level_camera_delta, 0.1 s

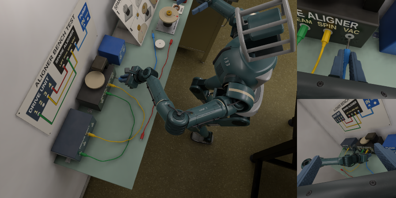R 183 830 769, -83 13 -55, -46 39 80, 110. L -122 1170 580, -71 66 22, 31 2 95, 13. Base. Camera 1229, 2 93 37, 100 -2 0

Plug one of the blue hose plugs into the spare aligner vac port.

L494501502500500500487 B500500500
